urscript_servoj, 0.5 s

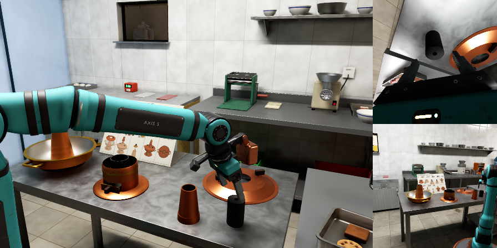R joints 16 -4 109 0 55 0, 664 -170 132, 34 -9 -93, 28 96 1, 84. Camera 14 -687 591, 64 72 -29, 75 -66 0
servoj([0.2762, -0.0709, 1.8941, 0.0062, 0.9529, 0.0022])
rq_move(60)

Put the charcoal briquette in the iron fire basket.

servoj([0.2754, -0.0316, 1.9259, -0.0042, 0.8830, 0.0061])
